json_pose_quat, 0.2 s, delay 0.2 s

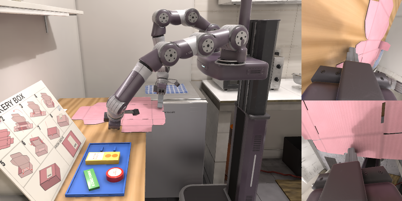R 364 -25 920, 11 44 -89, 0 -90 -44, 0. L 593 231 920, 19 -68 -71, -1 -72 69, 0. Base. Camera 430 1230 1378, -1 -95 -32, -100 2 -1
{"right": {"position": [0.364, -0.025, 0.920], "rotation": [0.225, -0.973, 0.012, -0.053], "gripper": 0.000}, "left": {"position": [0.593, 0.231, 0.920], "rotation": [0.372, 0.923, 0.031, 0.092], "gripper": 0.000}, "base": [0.000, 0.000, 0.000]}

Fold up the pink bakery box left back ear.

{"right": {"position": [0.365, -0.025, 0.902], "rotation": [0.225, -0.973, 0.012, -0.054]}, "left": {"position": [0.592, 0.204, 0.919]}}
